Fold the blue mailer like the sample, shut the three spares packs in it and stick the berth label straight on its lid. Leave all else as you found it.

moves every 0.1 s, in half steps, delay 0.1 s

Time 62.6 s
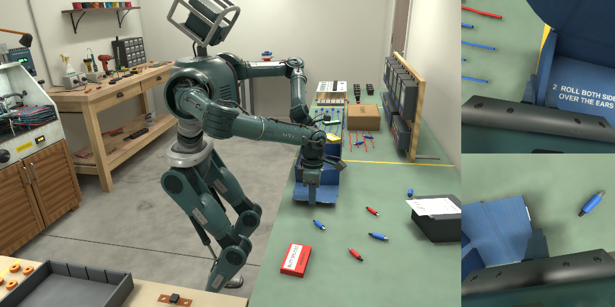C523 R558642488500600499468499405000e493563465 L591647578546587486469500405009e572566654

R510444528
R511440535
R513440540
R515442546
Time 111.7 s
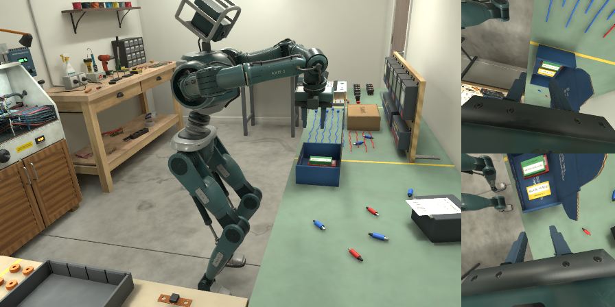C523 R563589513506597524594502467044e487546506 L578600602481584448595503469044e572550704

hold
R523500494 L531500489
R549500487501500503500 L563498479502498501500
R570502482 L590500470501498503500
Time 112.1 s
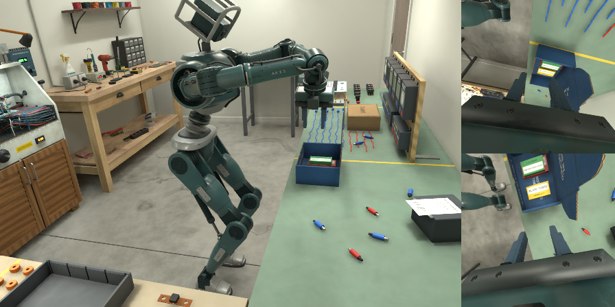C523 R566589513506597524594503467044e492546508 L582600601481584449595503469044e573551701

R579506482501500503493 L602500465501498503493
R571524489501500503500 L602508460501498503500
R560546497499500502493 L593518456502498501493
R538560504499500502493 L562544451500498500493
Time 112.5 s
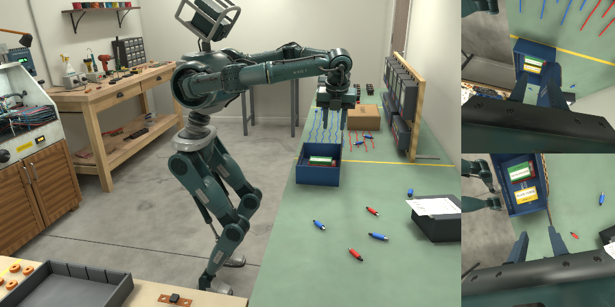C523 R581593510503597525594505467037e510549518 L603601593479584449595506470034e575556683

R520560508500500500500e517522511 L525562448500500500493
R508552511501500498493 L502562456501500498493
R503542511 L494548468501500498493
R501524507498500499493 L495528484499498497493
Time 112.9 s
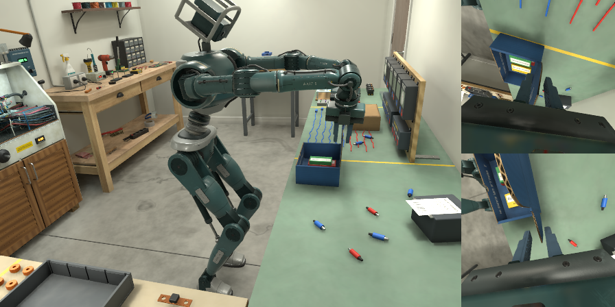C523 R586604511503597525594506468023e513553519 L608612583479584450595506470020e574563671

hold
hold
R500498500500500500494 L500498500500500500493
hold
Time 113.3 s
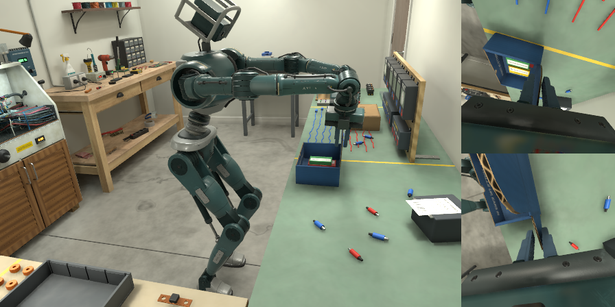C523 R586606512503597524594505467012e512554519 L607615582480584449596505471012e574563671

R500500500500500500497 L500500500500500500497
hold
R500500500500500500497 L500500500500500500497
hold
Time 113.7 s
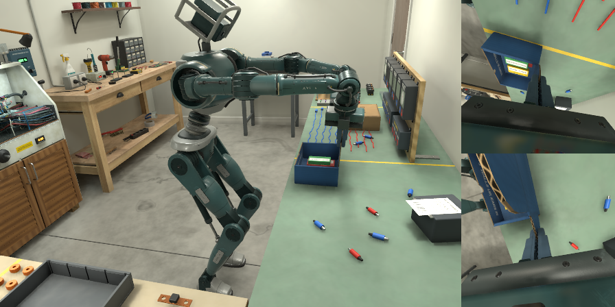C523 R586606512503597524594505467003e512553519 L607615582480584449596505471003e574563671

hold
hold
R495500502500518500500 L492500503502484501500
R488498505498538499500 L480498503503466499500
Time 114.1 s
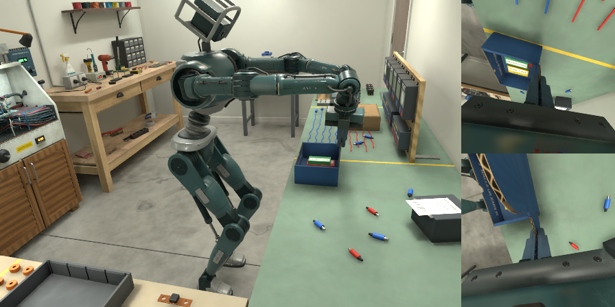C523 R586606512504597524593505463002e511553518 L607615582482584449597505475002e574563673

R479498510496556498500 L471498503502446496500e507450556
R477498515497566496500 L467498499502434496500e499422538
R477500518497562494500 L468500497501438494500e490414515
R479500518497552489500 L471502496497450492500e485420494
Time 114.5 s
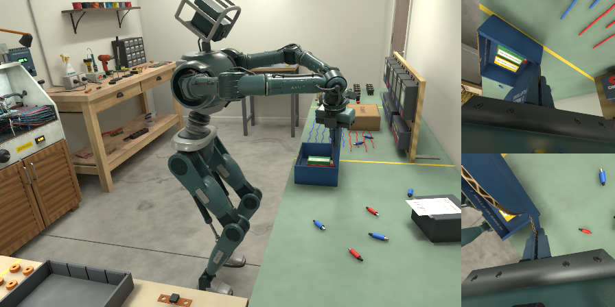C523 R581606514516597517569502428002e498551510 L601614583508584447599501517002e574549682

R482502518498544487500 L473502495497456489500e479422476
R484502519498544487500e456488484 L473502495497456492500e478438464
R485502519498548490500e464486488 L473504491497454494500e484470465
R487502520501550489500e471490492 L475504487497450494500e497504467
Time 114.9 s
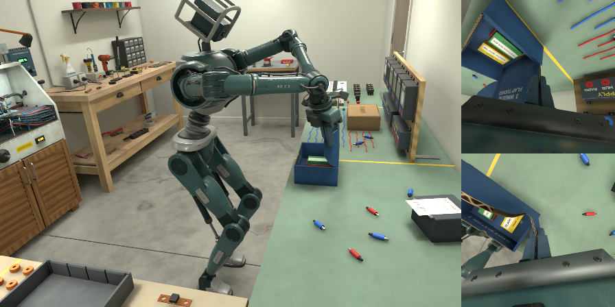C523 R577607518528596508540496409002e488549506 L596615582531581450587496548002e570537677

R489502521501550489500 L476506485495448493500e506532467
R489504526501560485500 L474508480491440491500e504544453
R489506530504570479500 L472510476488430489500
R488510532506570476500 L472512472482430486500
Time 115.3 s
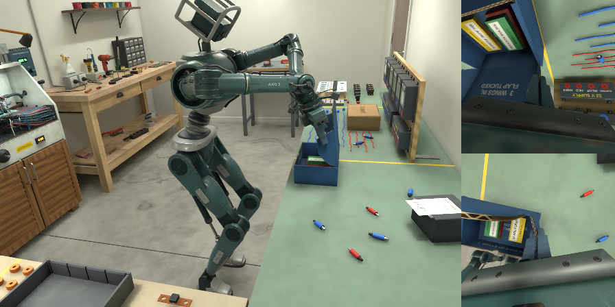C523 R574608523538593494496496400002e483547504 L590616579556575465557495582002e570543666

R491510531505562473500 L475512474481436484500
R489514526502546470500 L479516480482452479500
R486518522499530468500 L481518485482470475500
R483522516495514466500 L481522493484486469500
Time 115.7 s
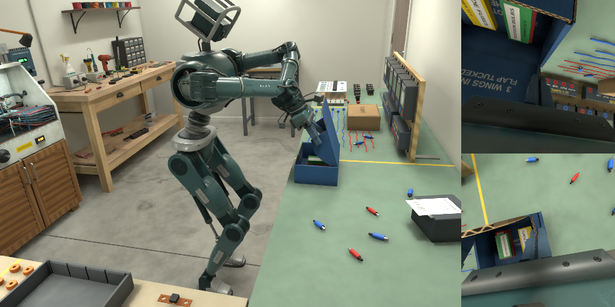C523 R571611528552583479460503409002e479550503 L586619576577560480523503597002e565550650

R482526513491504466500 L484524496488496467500e478530455
R483526511489498469500 L486524497492502469500e478526459
R486524511489494474500 L488522498494504472500
R491520509490492481500 L489518499497506476500
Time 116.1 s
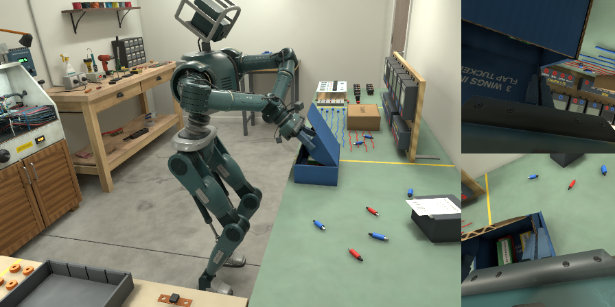C523 R567616529570566473459506409002e473557501 L584624576589539477522506597002e561556643

R495514506491492486500 L492514498500506482500
R499508506495494493500 L496510495500504491500
R502504505496496498500
hold
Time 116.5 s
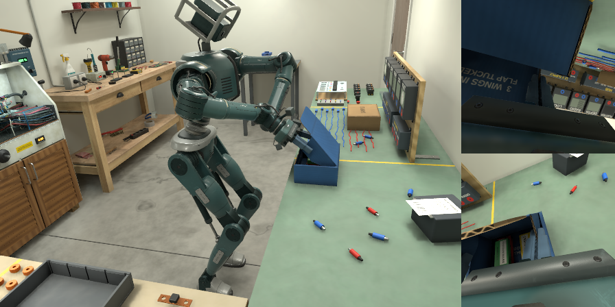C523 R566618530575560472461506408002e471560500 L583625577592531475524506597002e560559641

L497502494
R503502504498496504516
R503500504496496503500
R497496501495496502500
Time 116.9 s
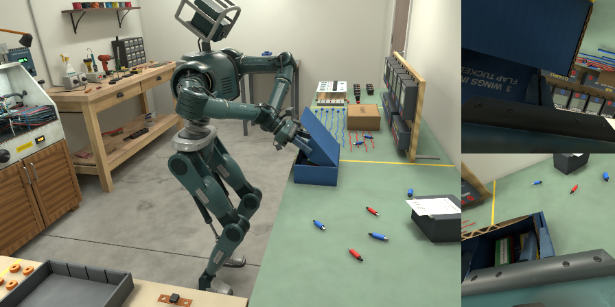C523 R566618530575560472462505408017e471560500 L583625577592531475525505597002e560558641

R475480501495496502500e473494500
R451462499496494503540e435490495
R444460473494486508540e395504502
R450472436489476517540
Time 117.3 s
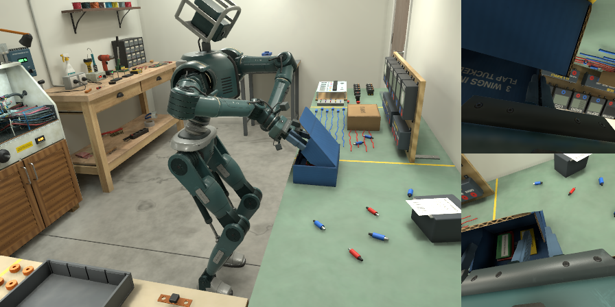C523 R557611529575561475468501405036e458559500 L583625576591531474526505597002e560558641

R464480425486466522532
R487474439483458527500
R502470456480450530500
R517468473479442536500
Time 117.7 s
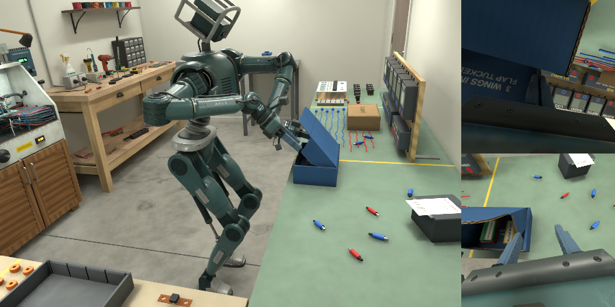C523 R553606516568573489498487401068e444563502 L583625576591531474526505597002e560559641

R524466488477436540500
R530462500475432543500
R532460503475432543500
R535464507476432542500
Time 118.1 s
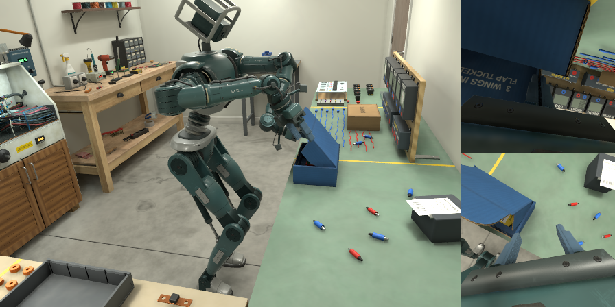C523 R559598515545589503549478415068e461553501 L583625576591531474526505597002e560559641

R535466511476432542500e612436520
R539468529478440538500e610438530
R546470551480448530500e610448539
R549482575485458524500e604458547
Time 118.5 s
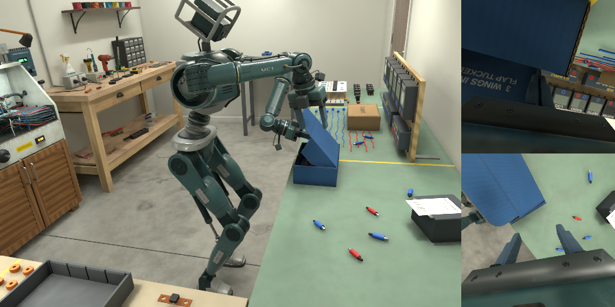C523 R567590521518598502585486449068e485540506 L583625576591531474526505597002e560558640

R551490594488468519500
R546496603491478513500
R542500601495486509500
R535504585498494504500
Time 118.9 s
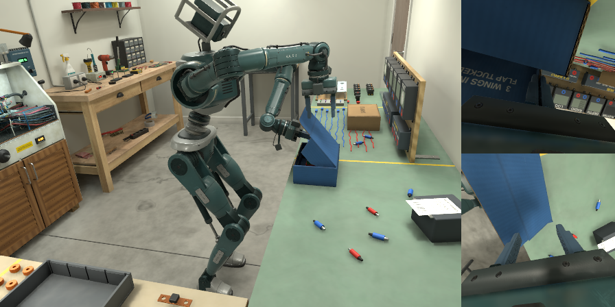C523 R577589541507600498594493466068e504535518 L583625576591531474526505597002e560559640

R525506569e541490535
R512504538
R505500512
hold
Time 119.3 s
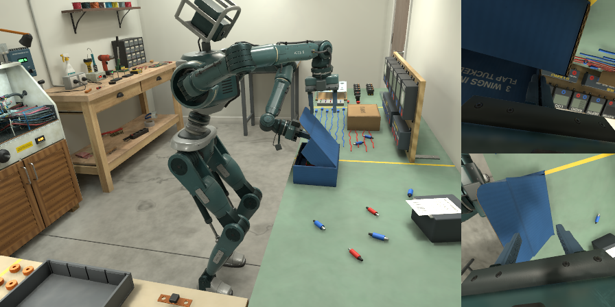C523 R581589551507600498594493467068e509534522 L583625576591531474526505597002e560558640

hold
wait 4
R499500497
hold
hold
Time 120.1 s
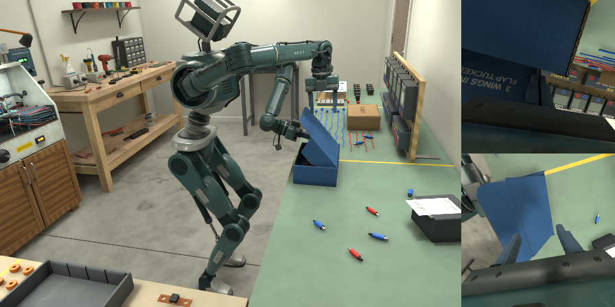C523 R581589550507600498594493467068e509534522 L583625576591531474526505597002e560558640

hold
R480510503
R460520508
R460522508501500503500
R472522506502500505500
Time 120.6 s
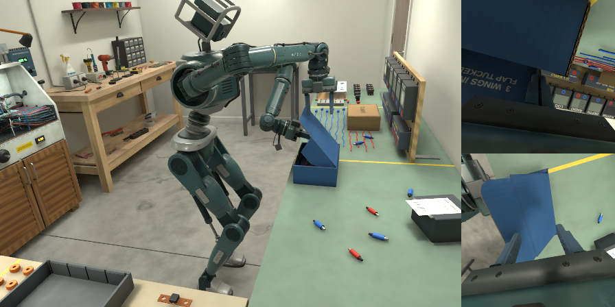C523 R575592552507600498594493467068e505535519 L583625576591531474526505597002e560559640

R478528507503500508500
R480534508503500508500
R484542505503500511500e504510500
R489548503503500511500
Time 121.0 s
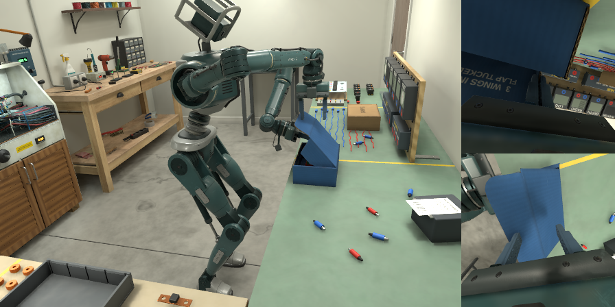C523 R571597553502600499594498467067e505537518 L583626576592530474526505596002e560559640

R495548502503500508500
R503544499503500508500
R505538498503500508500
R508534497
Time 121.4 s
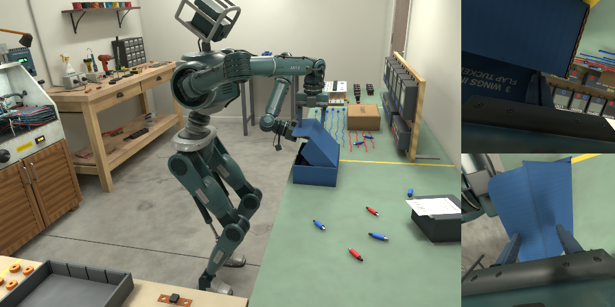C523 R571605553495600502594506466068e509541519 L583626576591531474526505596002e560559640

R508532497498498499500
R508528497497498494492
R508522497496500487500
R509516496495500479487 L500500500503500499512
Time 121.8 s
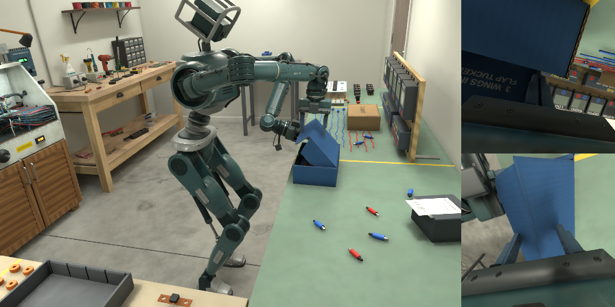C523 R572610553496600501594504467061e509543519 L583626576591531474526505597002e560559641

R509510496493500478500 L496498503504502497500
R506508497493500483492 L490498506505504498500
R506504497e493494496 L470490509504504502500
R503502499499500497500e499492502 L450482514503502504500
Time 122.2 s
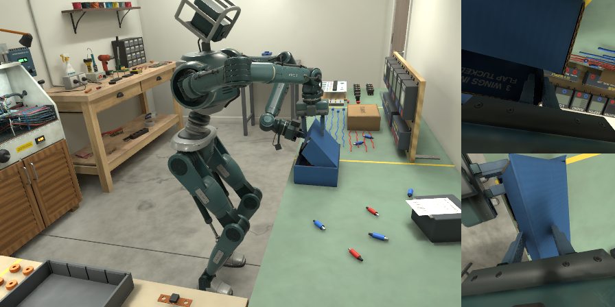C523 R573612552509600497594491467049e506542517 L582625577591531473527502596014e560557641

R503502499 L439482518505504507500
R501504498499500497500 L441488526510506512526
R498508499497500494500 L479490554517506524500
R495512502496500487500 L515486584525506535500e545436595
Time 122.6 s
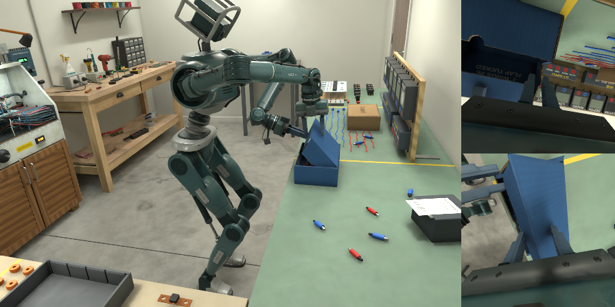C523 R574612552510599497594489467048e506541517 L570622582588539472531499595023e562552645

R491520504493500478500 L531484602525510535500e546428623
R487526504490500472500 L528484607521512529500e534434630
R484530505489500469500 L527484609518512525500
R487530504490500468500 L527484609518512523500
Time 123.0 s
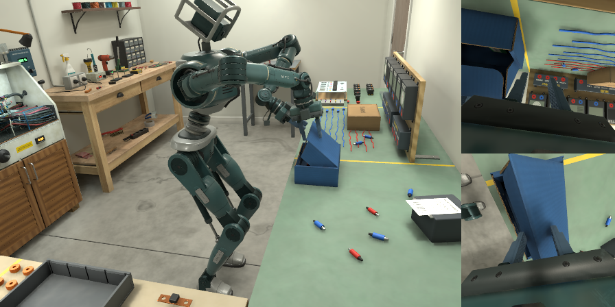C523 R571616553527596490590472468048e501542513 L575618604574563474539491592040e570538672

R488528505491498470500 L530486608516514522500e493454645
R488526505491498473500 L533486610516514522500e481474654
R491524504492500476500 L533484614518512523500e475514679
R494524503494500481500 L531484622518512521500e461546685
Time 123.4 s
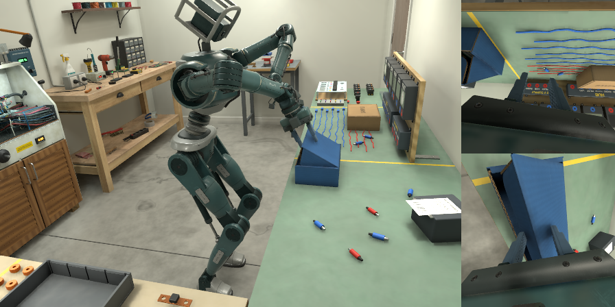C523 R569622554547587484582451471049e498546511 L582615627560576476550488586040e567534706

R495520504494500486500 L528484629518514521500e438556680
R495516502 L523484634518514521500e421556657
R489510503505500516490 L516486634518514521500e410550629
R482506504513500540513 L510486633518514521500e408556608
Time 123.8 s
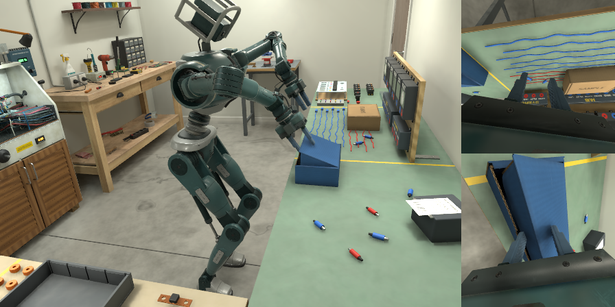C523 R567626554553583481578444472049e499548511 L587611654545587481560486579040e551545740

R479504505516500547500 L503486632518514521500
R478508507515500544530 L497486627517512520500
R481512506514500539500 L489488609515512519500
R487514504511500535516e522498514 L483490586514510516500
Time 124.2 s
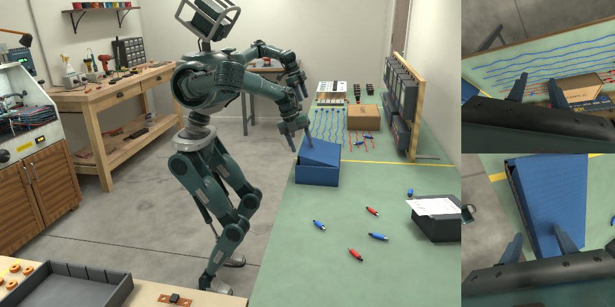C523 R563626556525596491591474468068e501545513 L587608681530595488569487571040e533557755

R492516503509500530500 L488494550
R496518500508500524500
R497518501507500517500
R498516499503500511500
